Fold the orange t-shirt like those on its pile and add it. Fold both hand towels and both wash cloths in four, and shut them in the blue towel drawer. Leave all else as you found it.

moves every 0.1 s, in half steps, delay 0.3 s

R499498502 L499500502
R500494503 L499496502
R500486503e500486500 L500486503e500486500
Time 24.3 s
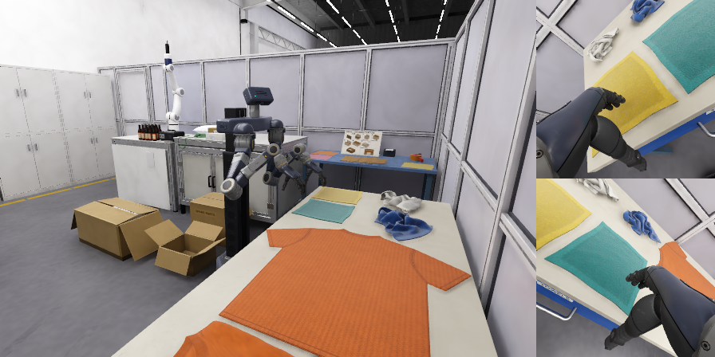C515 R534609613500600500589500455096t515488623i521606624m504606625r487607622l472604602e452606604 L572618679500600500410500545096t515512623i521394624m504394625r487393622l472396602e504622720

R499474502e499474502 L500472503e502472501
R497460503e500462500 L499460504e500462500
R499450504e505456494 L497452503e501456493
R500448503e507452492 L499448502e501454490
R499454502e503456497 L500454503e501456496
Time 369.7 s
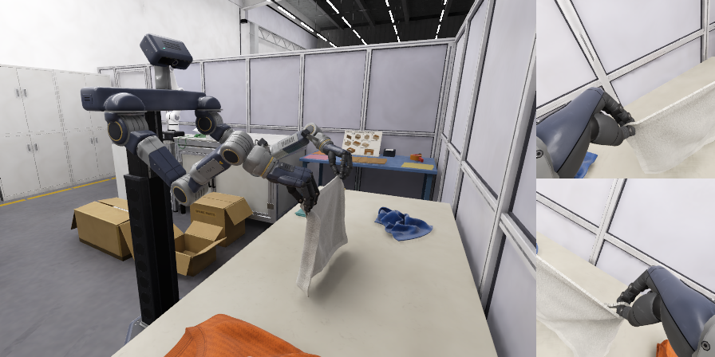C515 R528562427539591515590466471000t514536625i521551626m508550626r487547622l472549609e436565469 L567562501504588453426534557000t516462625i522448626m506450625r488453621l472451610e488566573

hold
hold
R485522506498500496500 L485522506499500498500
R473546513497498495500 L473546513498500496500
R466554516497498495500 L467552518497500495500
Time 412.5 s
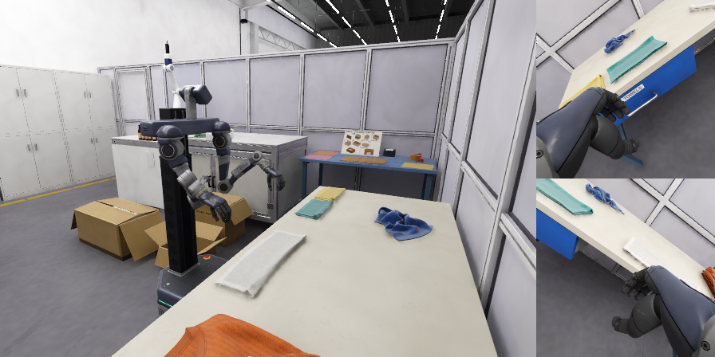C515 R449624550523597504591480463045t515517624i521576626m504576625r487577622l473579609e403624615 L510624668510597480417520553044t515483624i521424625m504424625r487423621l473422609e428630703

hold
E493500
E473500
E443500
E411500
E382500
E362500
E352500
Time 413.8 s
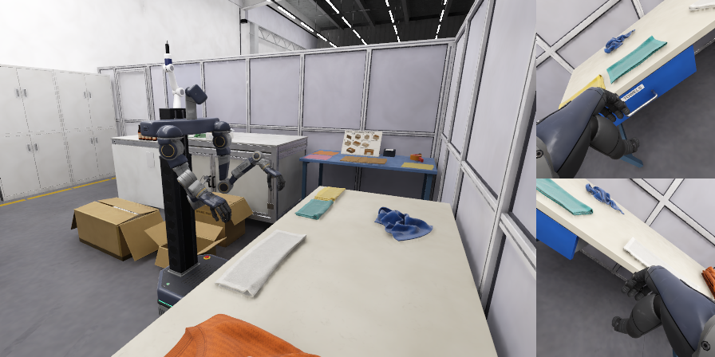C515 R449624550523597504591480463045t515517624i521576626m504576625r487577622l473579609e403624615 L510624668510597480417520553044t515483624i521424625m504424625r487423621l473422609e428630703

hold
hold
hold
hold
hold
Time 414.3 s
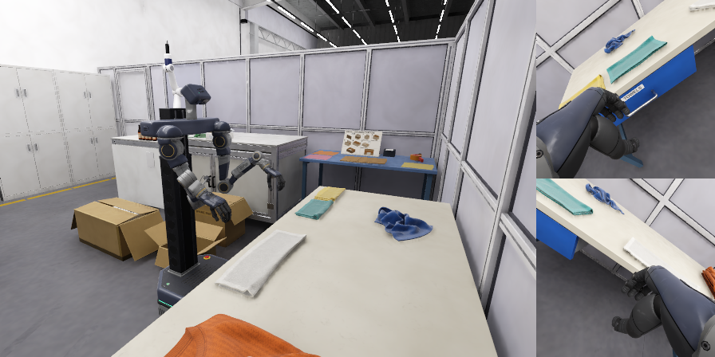C515 R449624550523597504591480463045t515517624i521576626m504576625r487577622l473579609e403624615 L510624668510597480417520553044t515483624i521424625m504424625r487423621l473422609e428630703

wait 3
Le500500492
hold
Le499500488
hold
Le499498488
hold
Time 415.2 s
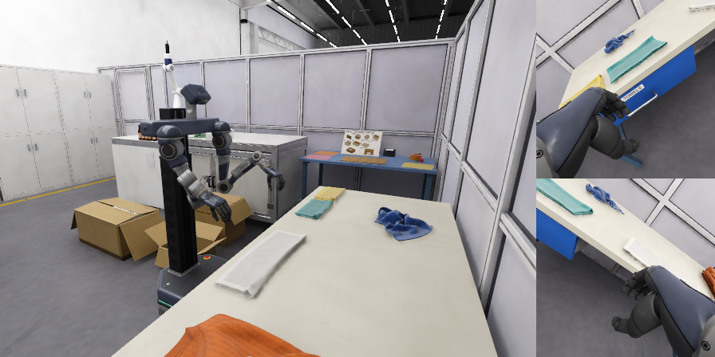C515 R449624550523597504591480463045t515517624i521576626m504576625r487577622l473579609e403624615 L510624668510597479417520553044t515483624i521424625m504424625r487423621l473422609e428630701

L498502499500500498500t500502500i500498500m500499500r500499500l500498500e492500494
L497518497495496487500
L495532489490494474500
L497538486486492466500m500499500
L502538481484494467500
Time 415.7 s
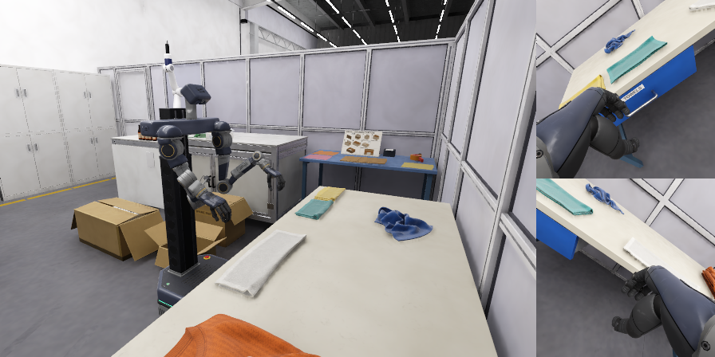C515 R449624550523597504591480463045t515517624i521576626m504576625r487577622l473579609e403624615 L510625667512597479418522552045t515483624i521423625m504423625r487423621l473421609e423630702

L507542478484494467500
L511544477484492467500
L513544476484492467500
L515544476486492466500
L521544475486494466500
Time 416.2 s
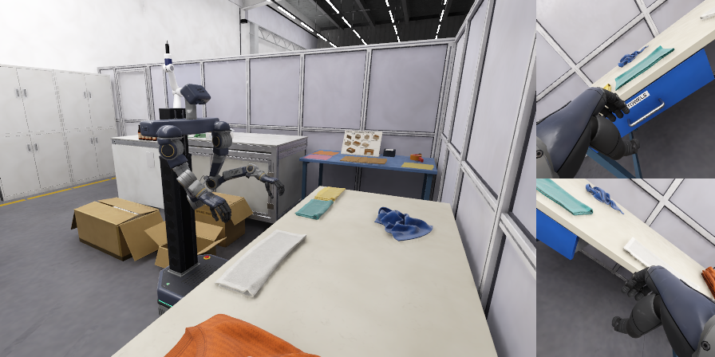C515 R449624550523597504591480463045t515517624i521576626m504576625r487577622l473579609e403624615 L512635662540586469425551543047t515484624i521422625m504422625r487422621l473420609e403625720

L526546473486494466500
L536546469486494466500e562512508
L545544465486494466500e560522467
L548542460486494466500
L548540460486494468500
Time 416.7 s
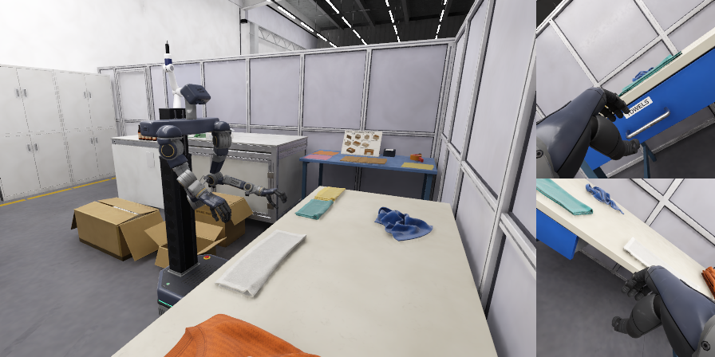C515 R449624550523597504591480463045t515517624i521576626m504576625r487577622l473579609e403624615 L520647655566565462443576530047t515484624i521422625m504422625r487422621l473420609e411625727

L528528471491498480500
L505514486
L500502502500500500500
L499498502
hold
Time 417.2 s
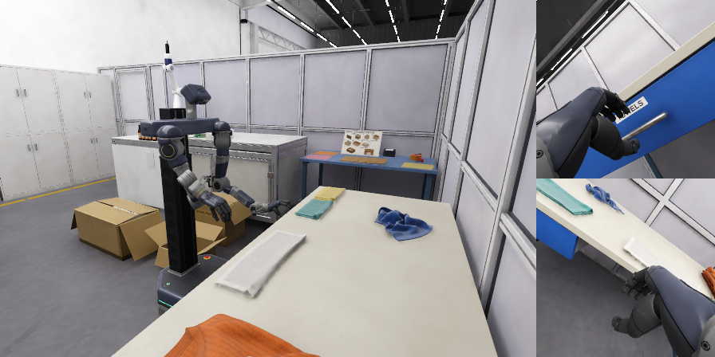C515 R449625550523597504591480463045t515517624i521576626m504576625r487577622l473579609e403624615 L531656645581542459463591519047t515484624i521422625m504422625r487422621l473420609e420630709

L507502496
L520508489
L526512488
L526510488
L526510488
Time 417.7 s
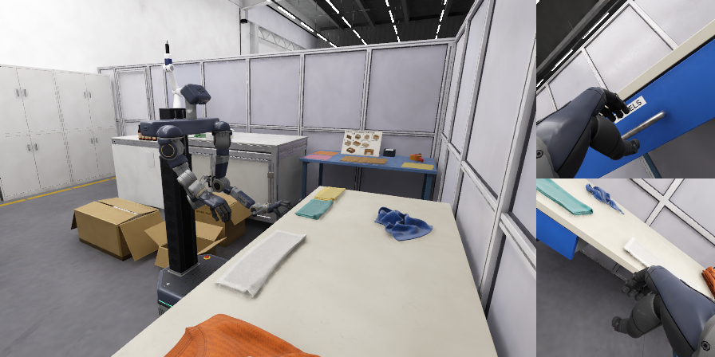C515 R449624550523597504591480463045t515517624i521576626m504576625r487577622l473579609e403624615 L532657645581542459462591519047t515484624i521422625m504422625r487422621l473420609e421630704

L524510488
L515506492
L506502499
hold
L498498500
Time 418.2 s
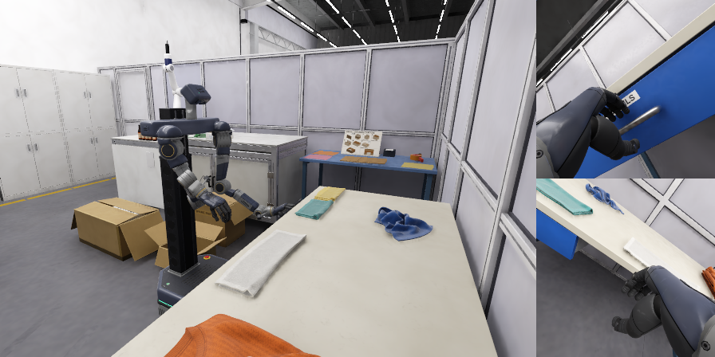C515 R449624550523597504591480463045t515517624i521576626m504576625r487577622l473579609e403624615 L539660641581542459462591519047t515484624i521422625m504422625r487422621l473420609e425629692

Lt500497500i500503500m500502500r500502500l500501500
Lt500495500i500505500m500505500r500505500l500504500
Lt500495500i500505500
Lt500495500i500505500m500505500r500504500l500504500
Lt500496500i500505500m500505500r500504500l500504500
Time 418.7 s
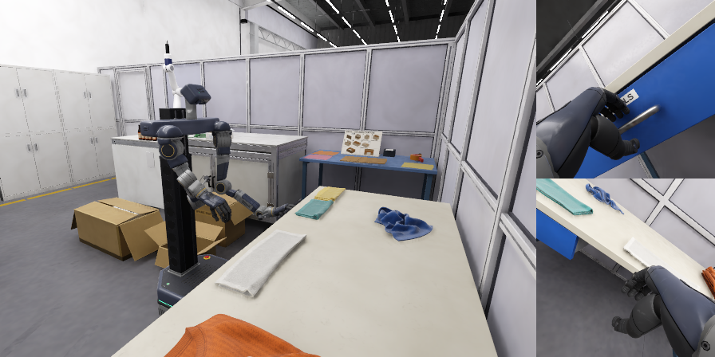C515 R449624550523597504591480463045t515517624i521576626m504576625r487577622l473579609e403624615 L540660641581542459462591519043t515482624i521425625m504424625r487424621l473421609e426629692

Lt500496500i500505500m500505500r500504500l500504500
Lt500496500i500505500m500505500r500504500l500504500
Lt500496500i500505500m500505500r500504500l500504500
Lt500495500i500505500m500505500r500504500l500505500
Lt500495500i500505500m500505500r500504500l500505500
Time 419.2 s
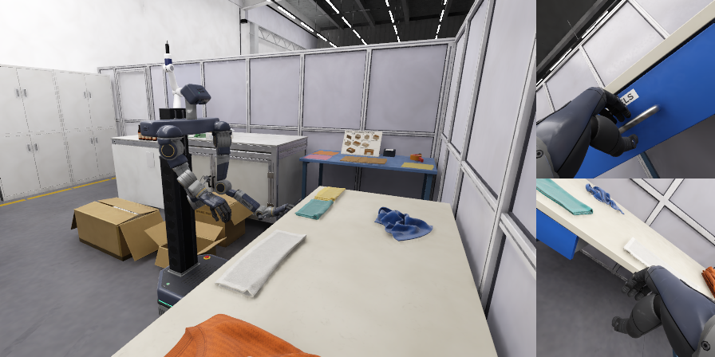C515 R449624550523597504591480463045t515517624i521576626m504576625r487577622l473579609e403624615 L540660641581542459462591519028t515476625i521432625m504432625r487431621l473428609e426629692

Lt499495500i500506500m500505500r500504500l500505500
Lt499495500i500506500m500505500r500504500l500505500
Lt500495500i500506500m500505500r500504500l500506500
Lt500495500i500506500m500505500r500504500l500506500
Lt500495500i500506500m500505500r500504500l500506500
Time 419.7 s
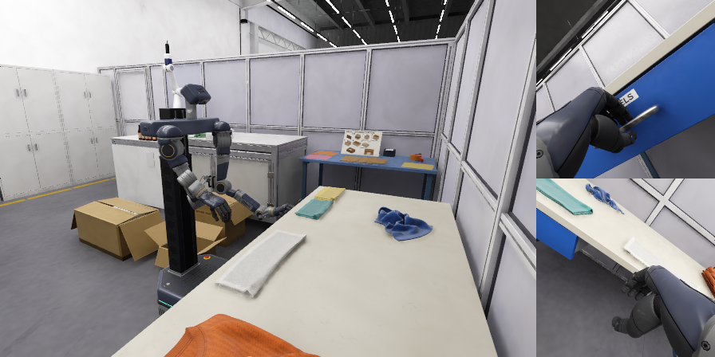C515 R449624550523597504591480463045t515517624i521576626m504576625r487577622l473579609e403624615 L540661641581542459462591519013t515469625i521441626m504440625r487437621l472435609e426629692

Lt500500499i500505500m500505500r500504500l500506500
Lt500498499r500505500l500507500
Lt501490497i500505498m500501499r500510500l500507500
Lt503475491i499512494m500504497
Lt505464482i499518490m500507495l501503499
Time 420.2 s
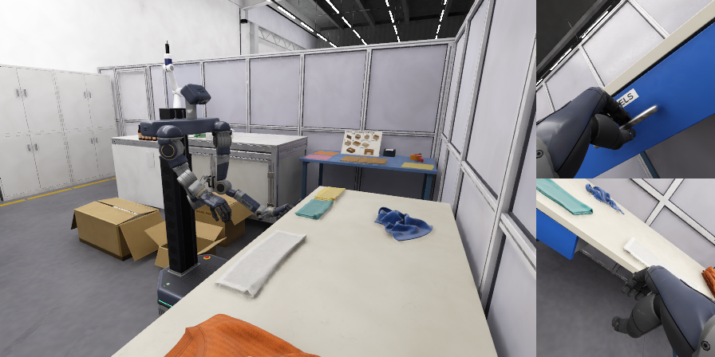C515 R449624550523597504591480463045t515517624i521576626m504576625r487577622l473579609e403624615 L540661641581542459462591519004t515466624i521448626m504447626r487444621l472445610e426629692

Lt505463481r501506498l502504498
Li499517492r502506497l502506498
Lt505466483r502506497l503506498
hold
Lm501503498r501505498
Lt504466482
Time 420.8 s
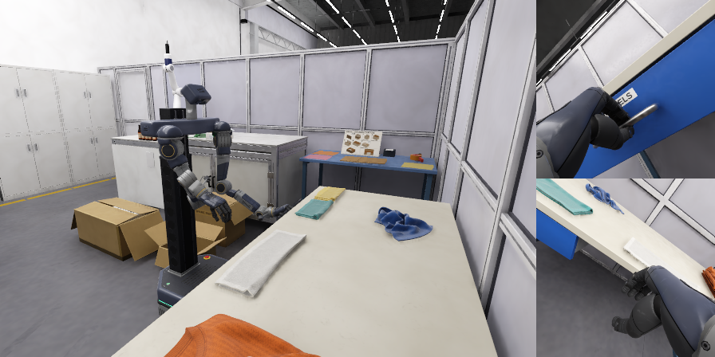C515 R449624550523597504591480463045t515517624i521576626m504576625r487577622l473579609e403624615 L540661641581543459462590520000t515462624i521451625m504451622r488451622l472447610e426629692

hold
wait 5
L480494509
L465494517
L458494520i498516492m500503499r501506497
L458494520
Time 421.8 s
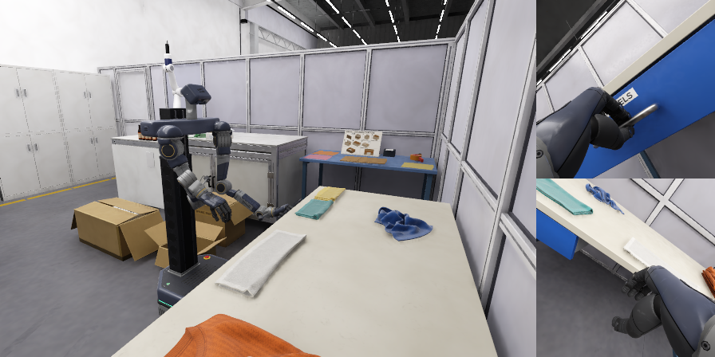C515 R449625550523597504591480463045t515517624i521576626m504576625r487577622l473579609e403624615 L539661642581543459462590520000t515462624i521450625m505451622r488451622l472446610e425629694

L460494520
L460494520
L460494520
L460494520e499490564
L460494522
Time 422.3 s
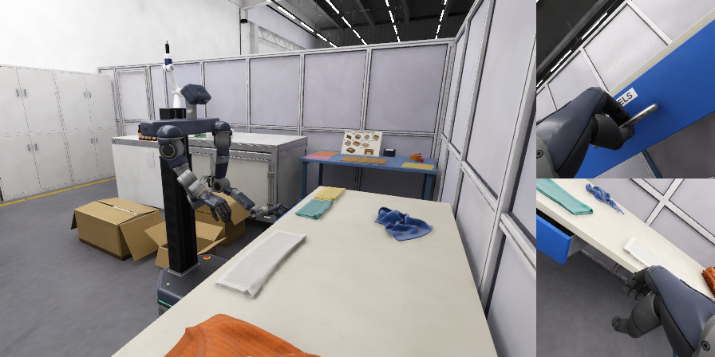C515 R449624550523597504591480463045t515517624i521576626m504576625r487577622l473579609e403624615 L528661647581543459462590520000t515462624i521451625m504451623r488451622l472447610e420630711

L460494522l503506497
L460494522
L460494522
L460494522
L460494522
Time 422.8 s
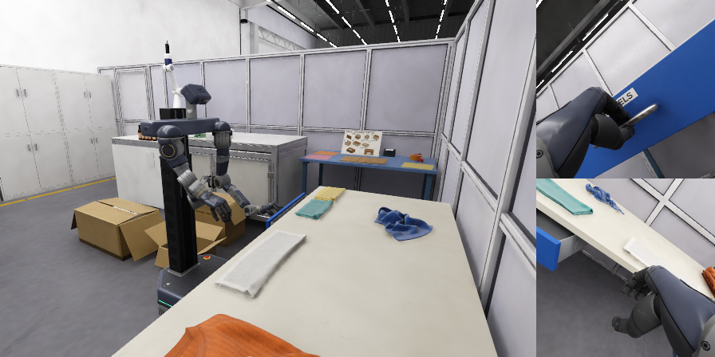C515 R449624550523597504591480463045t515517624i521576626m504576625r487577622l473579609e403624615 L518661652581543459463590520000t515462624i521451625m504451623r488451622l472447609e418627725

L460494522
L460494522
L460494522
L460494522t504466483i499515493r501506496l503505498e490484529
L462494521e492484529
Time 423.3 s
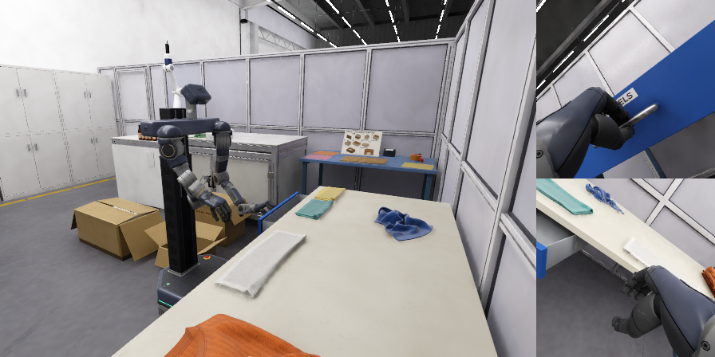C515 R449624550523597504591480463045t515517624i521576626m504576625r487577622l473579609e403624615 L508661657581543459463590520000t515462624i521451625m504451623r488451622l472447609e415623734

L462494521
L460494522
L460494522
L460494522
L464494521
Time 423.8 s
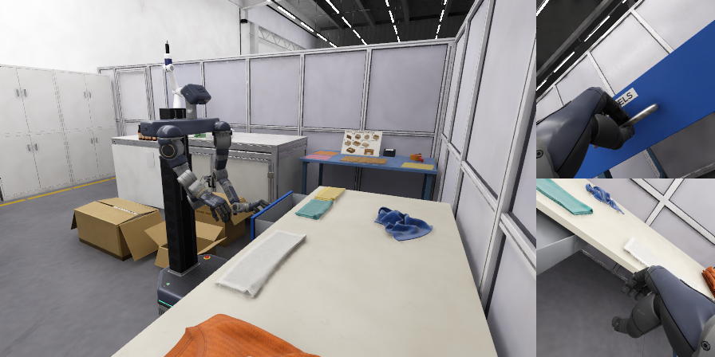C515 R449625550523597504591480463045t515517624i521576626m504576625r487577622l473579609e403624615 L498661662581543459462590520000t515462624i519450625m504451623r488451621l473446609e412619741

L477494514m500502499r500505497l502504498
hold
hold
Lt504467483
L499494504i500514493l501504499
